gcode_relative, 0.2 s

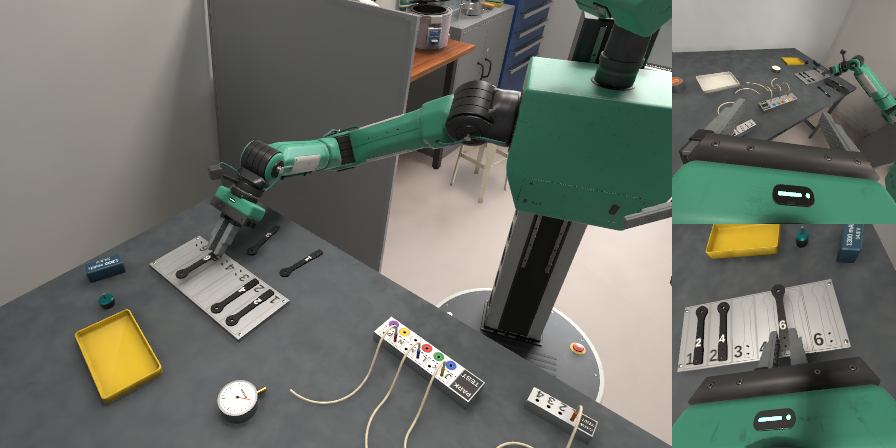R 465 -702 44, 65 -26 -71, -37 -93 0, 15. L 450 56 261, 40 -87 -29, -90 -44 5, 110. Base. Camera 1104 -200 721, -74 -27 -62, -34 94 0

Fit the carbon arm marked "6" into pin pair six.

T1 G91 G1 X-14.8 Y-37.7 Z1.0 A0.0 B0.0 C0.0 S0.0
